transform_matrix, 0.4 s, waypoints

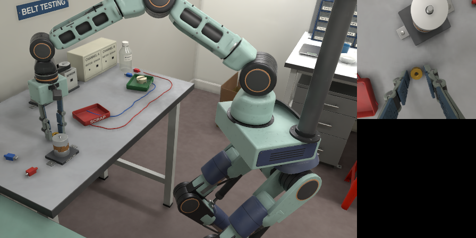R 628 -172 25, 0 0 -100, 84 54 0, 34. Base. Camera 576 816 659, -30 -80 -52, -95 31 6
matrix: -0.539 0.843 -0.001 0.628 0.843 0.539 0.003 -0.172 0.003 0.001 -1.000 0.025; gripper: 0.034
base: 0.000 0.000 0.000

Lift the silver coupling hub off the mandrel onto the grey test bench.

matrix: -0.321 0.947 0.002 0.628 0.947 0.321 0.003 -0.166 0.002 0.003 -1.000 0.090
